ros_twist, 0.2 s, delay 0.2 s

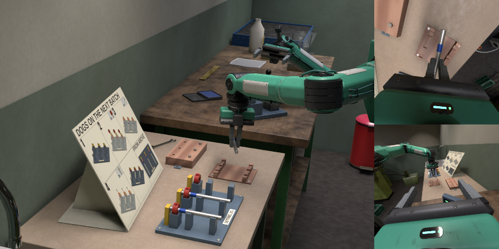R 591 -9 296, -19 98 -7, 98 19 7, 110. L 444 503 111, -1 0 -100, -82 -57 1, 11. Base. Camera -426 2154 812, 51 -79 -33, -83 -56 6

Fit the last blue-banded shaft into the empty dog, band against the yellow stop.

right_twist: {linear: {x: 0.000, y: 0.000, z: 0.000}, angular: {x: 0.00, y: 0.00, z: 0.00}}
right_gripper: {position: 0.110}
left_twist: {linear: {x: -0.019, y: 0.040, z: 0.017}, angular: {x: 0.00, y: -0.02, z: 0.75}}
left_gripper: {position: 0.000}
cmd_vel: {linear: {x: 0.000, y: 0.000}, angular: {z: 0.00}}
